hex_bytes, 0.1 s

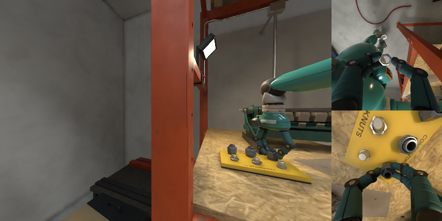R 393 160 409, 3 100 2, -21 -1 98, 21, tips 0 -20 145, 12 18 146, -12 19 146. L -178 -103 56, 19 98 -9, 48 -1 88, 19, tips 0 18 145, 12 -19 147, -12 -18 146. Base. Camera 1106, 0 1 100, 100 0 0

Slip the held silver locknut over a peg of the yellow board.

800800800800800800EDF8007B181A80084781380085381A800800800800800800F73800800800800800800800800800800800800
